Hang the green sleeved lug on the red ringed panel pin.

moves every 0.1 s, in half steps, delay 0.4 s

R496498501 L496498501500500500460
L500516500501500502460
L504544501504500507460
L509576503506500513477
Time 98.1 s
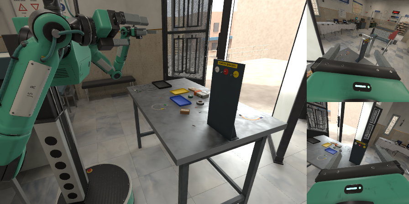C524 R489499375577507564560456433110e395571326 L500497532584507447447501415110e413574586

L512600504510498516500
L515614506510498518500
L515616506510498518500
L514616504511498520500
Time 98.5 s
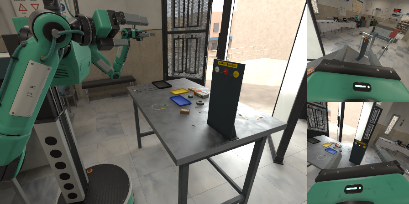C524 R489499375577507564560456433110e395571326 L502508532584514447447500415060e409576586

L514616504511498520500
L512616504511500520500e466516488
L513616506510500518500
L515614506510498518500
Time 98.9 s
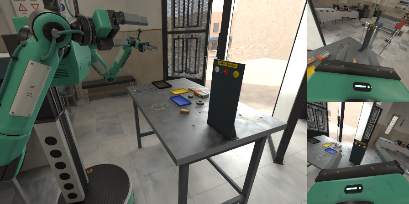C524 R489499375577507564560456433110e395571326 L505533533582528450448500415060e398581584

L514614504511498520500
L514616504513498519500
L513614506512498517500
L513614506510498518500
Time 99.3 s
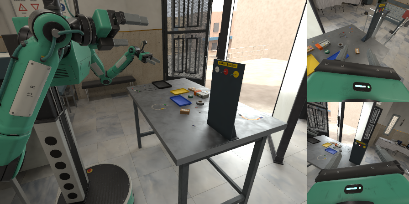C524 R489499375577507564560456433110e395571326 L508555534578541453448500414060e391584582

L513614506511498520500
L512614504511500520500e510512480
L512614504511500520500
L512610504510498518500
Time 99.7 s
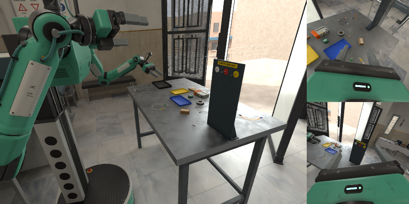C524 R489499375577507564560456433110e395571326 L512579535573554458450500414060e389586580

L512602504510498516500
L509586503509498514500
L506566504508498510500
L501540504504500507500
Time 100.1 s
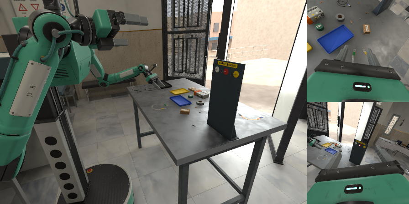C524 R489499375577507564560456433110e395571326 L516606536564568463450500413060e391588576

L499516503
hold
hold
hold
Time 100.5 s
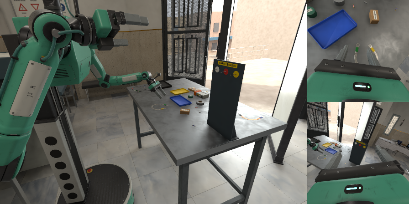C524 R489499375577507564560456433110e395571326 L517618536559573467451500413060e393589573

R498498501
L498496501
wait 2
L498502501500500500472
L507526496500504500500
L517550488498510501500
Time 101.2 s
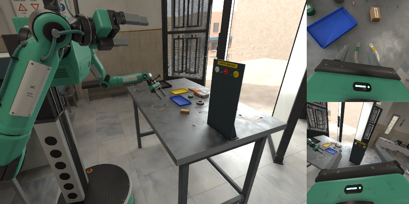C524 R489499375577507564560456433110e395571326 L517618536559574467451500413060e394589573

L519552487497512499500
L514540491499508498500
L505522496
L501504497500502500500
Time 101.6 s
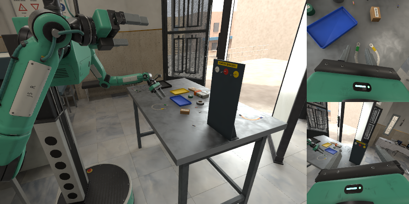C524 R489499375577507564560456433110e395571326 L518622535558574466449500414032e396590572

hold
L498498501
hold
hold
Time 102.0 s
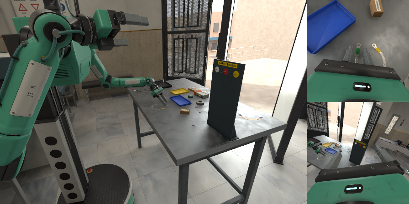C524 R489499375577507564560456433110e395571326 L521629534557573462445500417032e398590571

L498500501
L496504501e499506490
L496510501e499506490
L498512501
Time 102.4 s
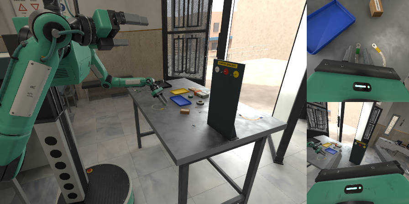C524 R489499375577507564560456433110e395571326 L521629534556574462444500417032e398590571

L498510501
L498510501
L496510501
L498498501
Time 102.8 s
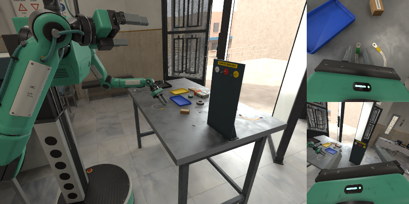C524 R489499375577507564560456433110e395571326 L521631534556574462444500417032e398591570

hold
hold
hold
hold
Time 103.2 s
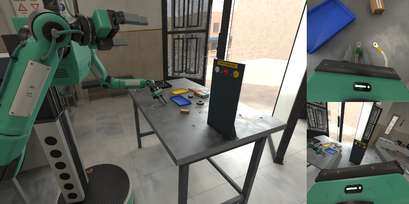C524 R489499375577507564560456433110e395571326 L521632533556573462444500417032e398591569

hold
L498498501500500500468
hold
hold
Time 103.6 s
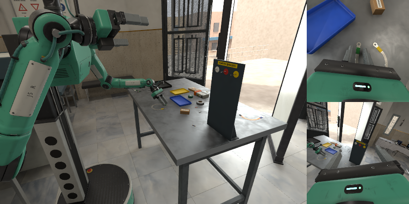C524 R489499375577507564560456433110e395571326 L521632533556574462444500417032e398591569

hold
hold
hold
L496480501502500499500
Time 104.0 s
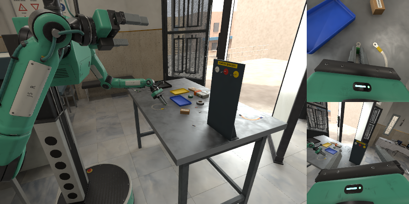C524 R489499375577507564560456433110e395571326 L521632533556574462444500417011e398591569

L496456501505502496500
L494424502511506494500
L493402498515510493500
L492392496520514491500
L490394495525516487500e518476530
L491396497527518487500e522476528
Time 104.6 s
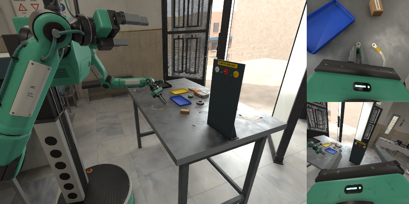C524 R489499375577507564560456433110e395571326 L521626534557574464444503418011e398589572

L490398495529518486500e527472529
L490398495529520486500e532468531
L488398496529520486500e535466528
L489398498529518486500
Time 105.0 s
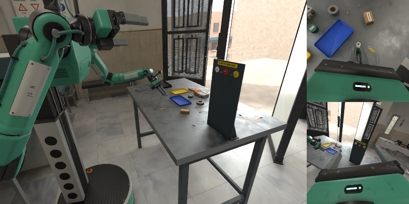C524 R489499375577507564560456433110e395571326 L519602532559575470436522427011e401584579

L490398495529518486500
L493398492530518488500
L499398490530520488500
L506402487529520486500
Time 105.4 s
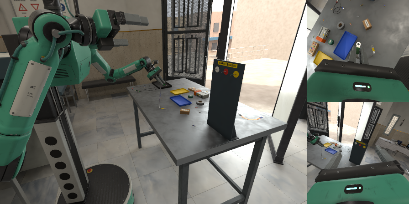C524 R489499375577507564560456433110e395571326 L517583531563574477430541441011e407577585

L514404485529518486500e564458502
L519410481527516487500e569460491
L523418480525516487500e566460490
L521436482520514489500e554466490
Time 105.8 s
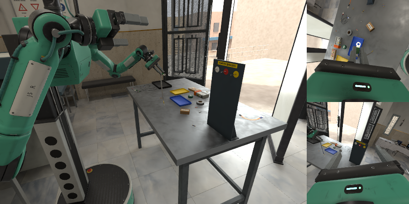C524 R489499375577507564560456433110e395571326 L517562530567572485429558461011e418568590

L516454486515510493500
L506474494509506495500
L500488500
hold
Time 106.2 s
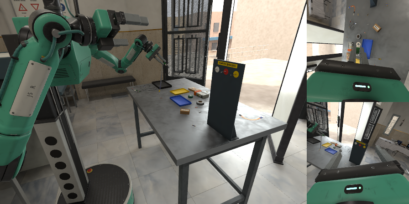C524 R489499375577507564560456433110e395571326 L521545526573568490431571482011e431560588

hold
hold
hold
L498500501
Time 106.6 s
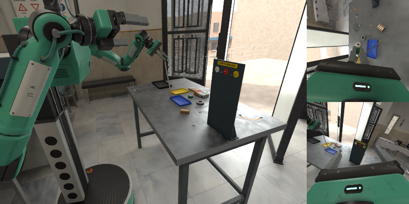C524 R489499375577507564560456433110e395571326 L523540524574567491433573489011e434558588

hold
L496500501
hold
hold
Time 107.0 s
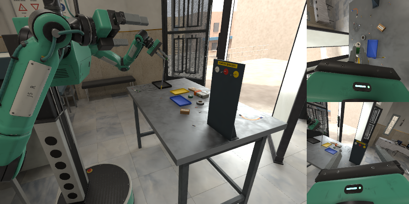C524 R489499375577507564560456433110e395571326 L523540524574567491433573489011e434558588

hold
hold
hold
hold
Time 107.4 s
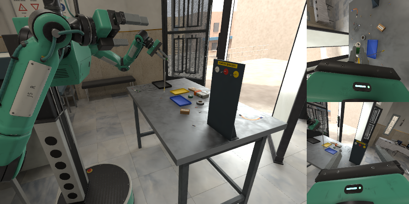C524 R489499375577507564560456433110e395571326 L523540524574567491433573489011e434558588

hold
B500498499
B502490494
B504478486
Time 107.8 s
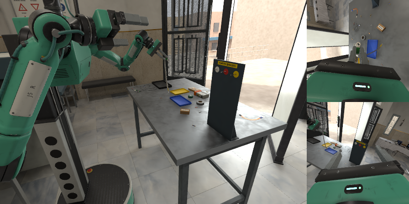C524 R489499375577507564560456433110e395571326 L523540524574567491433573489011e434558588

B506464478
B508453471
B509444465
B510439461
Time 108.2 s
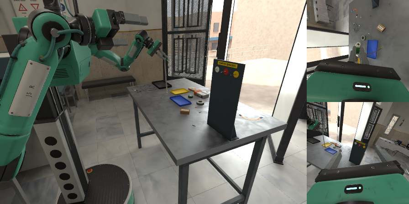C524 R488499373578507563559456432110e394571322 L524540521574566490433573489011e437558582

B510436459
B510436460
B509440462
B508446466
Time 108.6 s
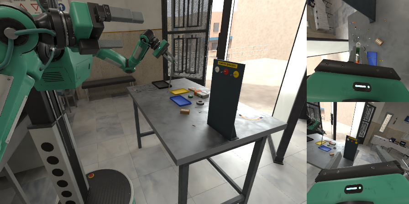C524 R487499337584507554552457426110e388571299 L537541481572567482432573496011e456558554

B507456472
B506467479
B504480487
hold
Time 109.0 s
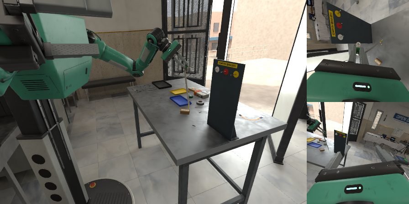C524 R481500304589507546544457421110e377571274 L545540442570567476432573503011e473558520

hold
hold
hold
hold
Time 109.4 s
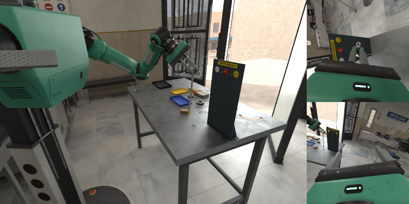C524 R476500286591507541540457419110e373571264 L548540421569567472432573507011e478558507

hold
hold
hold
hold
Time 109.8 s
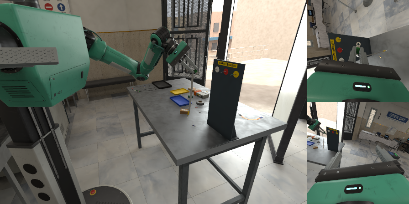C524 R476499288591507541540456419110e373571265 L548540423569566472432573507011e479558507

hold
hold
hold
hold
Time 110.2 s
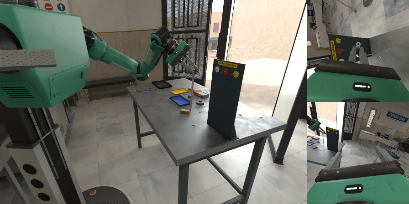C524 R476499288591507541540456419110e373571265 L548540423569567472432573507011e479558507

hold
hold
hold
hold
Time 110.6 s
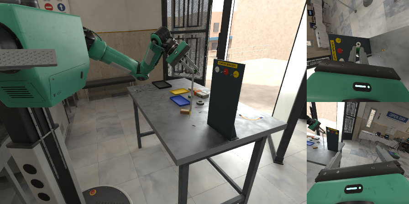C524 R476499287591507541540456419110e373571265 L548540422569567472432573507011e479558507

hold
hold
L506500504497500492500
L513502508492500484500
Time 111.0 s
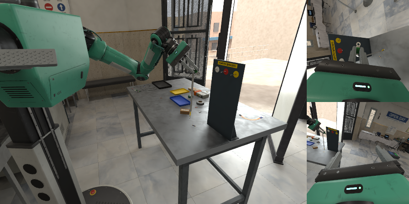C524 R476499287591507541540456419110e373571265 L548540422569567472432573507011e479558507

L521506512489500474500
L524506515487498468500
L525506517487498467500
L524506515487500467500
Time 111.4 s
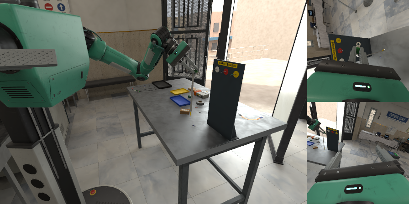C524 R476499287591507541540456419110e373571265 L549541423571564471435575506011e476559509

L518504511489500474500
L511500507494500483500
L506500504496500489500
L504492492496502489500e485538467
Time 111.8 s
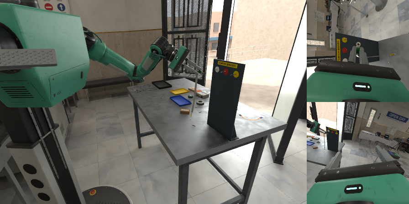C524 R476499288591507541540456419110e373571265 L554542425583545467452588498011e466566514

L504476480496504487500e474594393
L506480487496504487500e451632324
L506510517496496493500e422630294
L510530535494492489500e416590345
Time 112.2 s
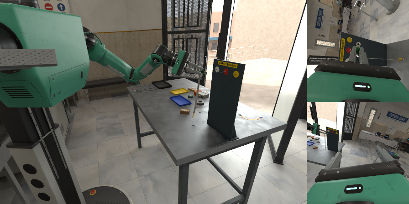C524 R476499287591507541540456419110e373571265 L557543426588533464463593495011e462570512

L517524532490494478500e433548426
L524512526487496468500
L524508521487498467500e459516491
L525506519487500467500e466514486
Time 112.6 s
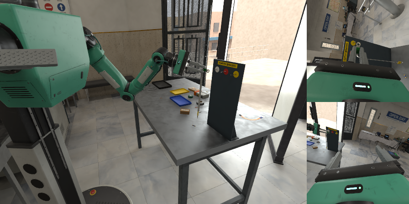C524 R476499287591507541540456419110e373571265 L559542426589525462470595491011e449594479

L527504516487500467500e477510487
L534504520489498472500e497502497
L544502523493498479500e519492506
L543500521496500489500e527488512
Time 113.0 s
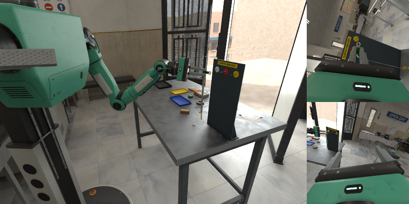C524 R476499288591507541540456419110e373571265 L564545430593502463491598483011e440598475

L533498516
L516498509
hold
L497498503
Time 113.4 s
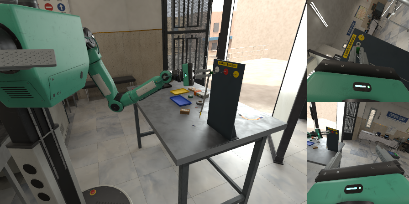C524 R476499287591507541540456419110e373571265 L572546434592483464508597476011e442597476

hold
hold
hold
hold
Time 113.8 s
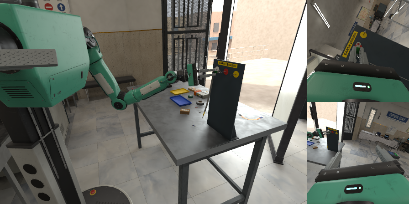C524 R476499287591507541540456419110e373571265 L576546435592483464509597476011e443596477

L498500501
L499504498
L504506499e502502487
L507504502
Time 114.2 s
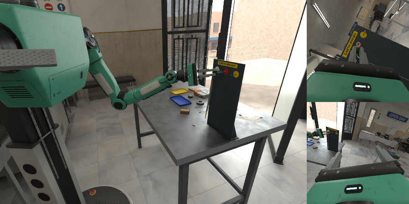C524 R476499287591507541540456419110e373571265 L576546436592483464509597476011e443596477

L508500506
L509498508
L509498508
L509498508
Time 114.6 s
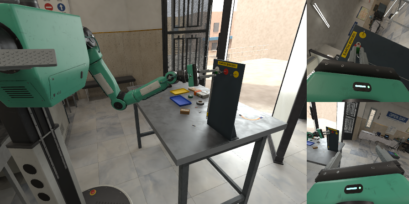C524 R476499287591507541540456419110e373571265 L576547435592483464509597476011e444596476

L509496508
L508496506
L508498506
L508500506
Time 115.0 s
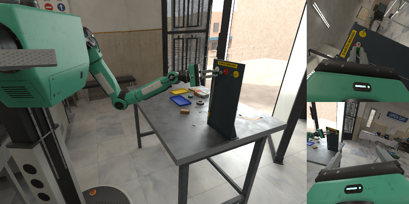C524 R476499287591507541540456419110e373571265 L579547436592483464509597476011e446595477

L509498508
L506498506
hold
hold
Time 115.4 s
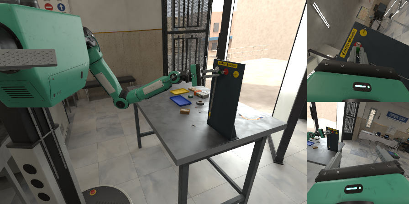C524 R476499287591507541540456419110e373571265 L581547437592483464509597476011e448594478

hold
hold
hold
L499498503500500500539
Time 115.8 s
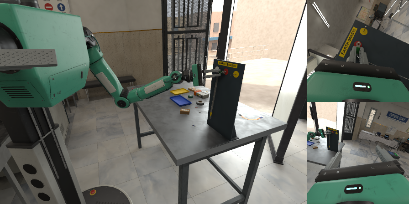C524 R476499287591507541540456419110e373571265 L582547437592483464509597476011e449594479

L498500501
hold
hold
hold
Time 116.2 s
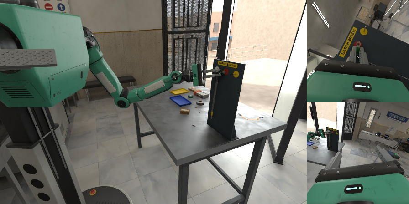C524 R476499287591507541540456419110e373571265 L582547437592483464509597476019e449594479

hold
hold
hold
L497498503
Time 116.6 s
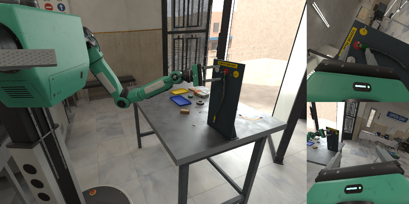C524 R476499287591507541540456419110e373571265 L582547437592483464509597476050e448594479

L494498502
L485498499
L468496492
L446496483
